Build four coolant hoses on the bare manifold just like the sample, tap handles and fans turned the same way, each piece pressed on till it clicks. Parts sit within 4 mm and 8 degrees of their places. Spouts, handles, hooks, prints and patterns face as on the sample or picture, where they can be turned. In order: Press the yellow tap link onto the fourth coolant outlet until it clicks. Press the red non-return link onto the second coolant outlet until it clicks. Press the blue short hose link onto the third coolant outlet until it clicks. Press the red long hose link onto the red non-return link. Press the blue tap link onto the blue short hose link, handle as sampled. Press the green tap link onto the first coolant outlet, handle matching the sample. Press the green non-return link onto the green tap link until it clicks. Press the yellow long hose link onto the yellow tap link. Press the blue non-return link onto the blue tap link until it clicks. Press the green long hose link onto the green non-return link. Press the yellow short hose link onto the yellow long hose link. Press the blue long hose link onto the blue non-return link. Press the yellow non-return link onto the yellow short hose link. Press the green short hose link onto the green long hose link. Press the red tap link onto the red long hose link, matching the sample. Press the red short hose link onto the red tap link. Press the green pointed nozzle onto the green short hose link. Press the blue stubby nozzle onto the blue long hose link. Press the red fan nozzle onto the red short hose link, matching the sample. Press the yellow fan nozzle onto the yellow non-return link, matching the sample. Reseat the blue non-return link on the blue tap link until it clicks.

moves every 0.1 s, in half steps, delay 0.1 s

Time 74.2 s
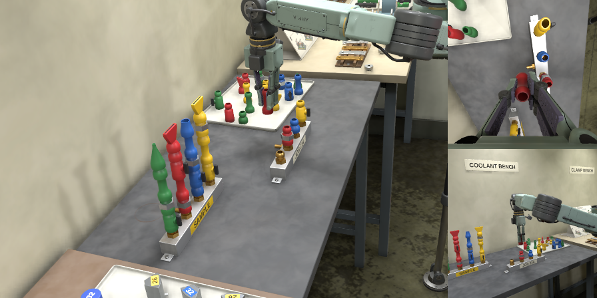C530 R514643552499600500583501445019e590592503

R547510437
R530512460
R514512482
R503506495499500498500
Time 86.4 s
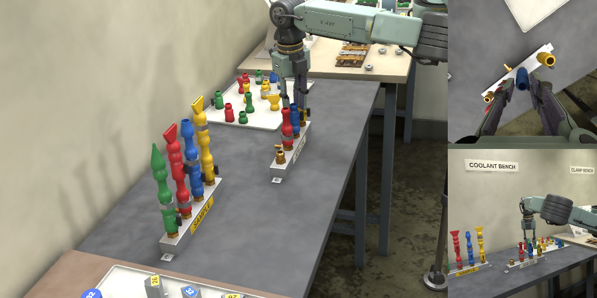C530 R528649558500600501587500549032e598593500

hold
R498490501
R497476503
R490466515500502500500
R480464531498506501500
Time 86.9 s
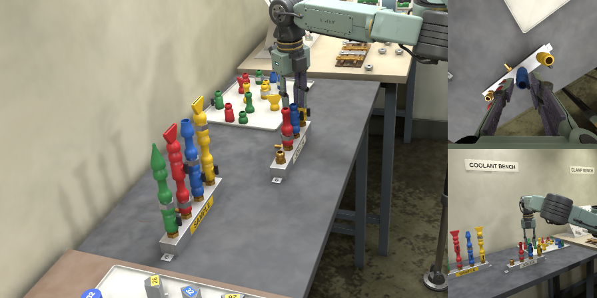C530 R528646558500600501587500549032e596591501

R460476557498512501500
R443490576500516500500
R434502589500518500500
R432508592500520500500
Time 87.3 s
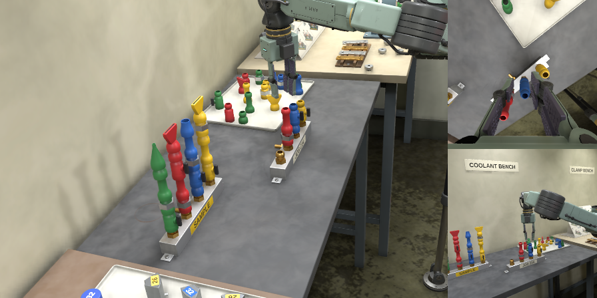C530 R518642571500600500591500541032e581588510

R431512594500520500500
R431514594501520502500
R429518595501520502500
R431518594501520502500
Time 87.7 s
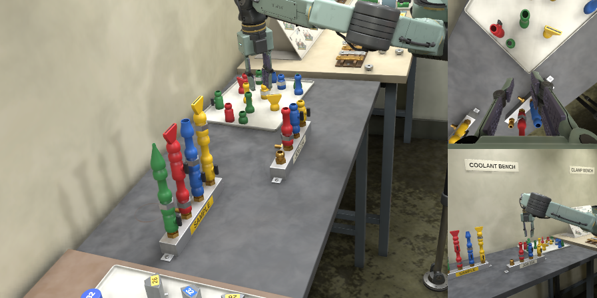C530 R504644590501600500596499527032e562590525

R431522594501520502500
R431524592499520502500
R432526592501518502500
R433528594501518502500
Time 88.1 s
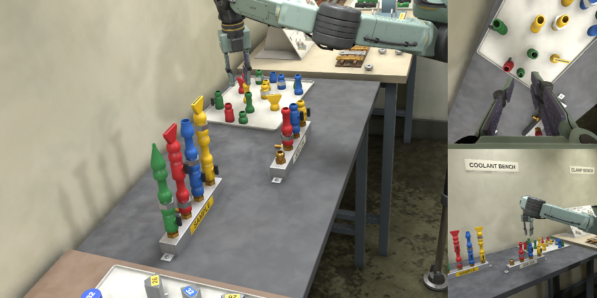C530 R488649613501600500599499512032e547595545

R435532587501518502500
R439536579501518502500
R456536558501512504500
R471532535501508504500
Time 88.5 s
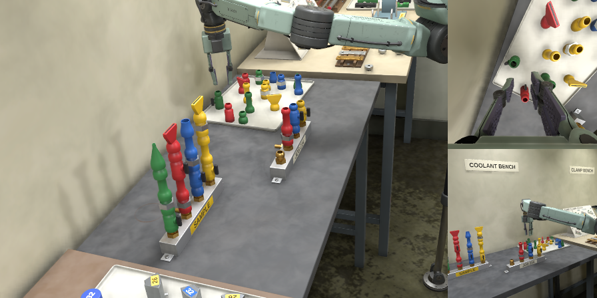C530 R478655627501600500600499501032e540601565

R485518515
R495508504
hold
hold
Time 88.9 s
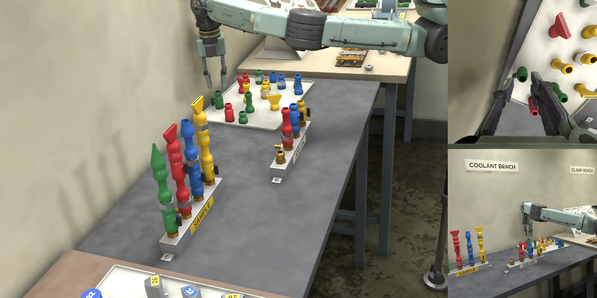C530 R475658631500600500600500499032e539603567

hold
R500518500
R500534500
R499540498
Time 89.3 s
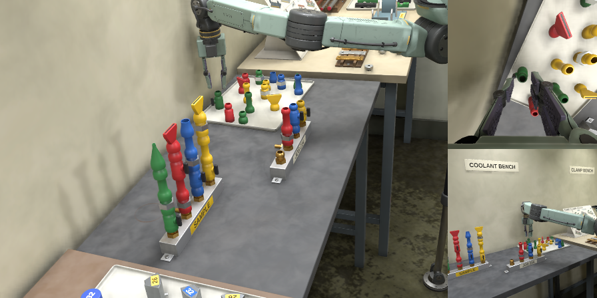C530 R475660631500600500600500499032e539604566

R499536498500500500468
R500522500
R500510500
hold
